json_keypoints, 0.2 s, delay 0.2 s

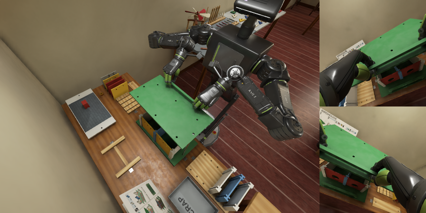R 422 -107 348, 16 19 -97, 99 -2 16, 0, tips 16 45 123, 22 57 125, 7 51 123, -10 43 56, -22 42 51. L 424 81 349, 17 -18 -97, -99 0 -17, 0, tips 15 -42 123, 22 -55 125, 6 -49 123, -10 -43 56, -22 -42 51. Base. Camera 860 268 939, -40 -42 -82, -76 65 4
{"right": {"points": [402.5, -129.1, 464.8, 411.9, -106.6, 346.9, 431.7, -107.0, 350.1], "thumb": [16.2, 44.7, 123.1], "index": [22.2, 57.1, 125.5], "middle": [7.0, 50.5, 123.0], "ring": [-9.9, 43.2, 56.1], "little": [-21.8, 42.0, 50.9]}, "left": {"points": [404.6, 102.9, 465.8, 414.6, 81.5, 347.8, 434.3, 81.5, 351.1], "thumb": [14.6, -42.3, 122.8], "index": [22.3, -54.7, 125.3], "middle": [5.8, -48.7, 123.0], "ring": [-10.2, -43.2, 56.0], "little": [-21.9, -41.7, 51.3]}, "base": [0.0, 0.0, 0.000]}

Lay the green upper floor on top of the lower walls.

{"right": {"points": [397.8, -129.3, 454.9, 408.0, -107.1, 336.9, 428.2, -107.5, 340.4], "thumb": [10.1, 62.7, 115.1], "index": [20.0, 38.6, 117.5], "middle": [4.9, 39.5, 116.0], "ring": [-10.0, 43.5, 56.0], "little": [-21.5, 42.0, 50.9]}, "left": {"points": [400.7, 103.6, 456.7, 410.3, 82.1, 338.6, 430.0, 82.0, 342.0], "thumb": [10.5, -61.5, 114.5], "index": [19.7, -37.4, 117.1], "middle": [5.7, -45.9, 122.8], "ring": [-10.6, -42.8, 55.4], "little": [-21.5, -41.6, 51.4]}}
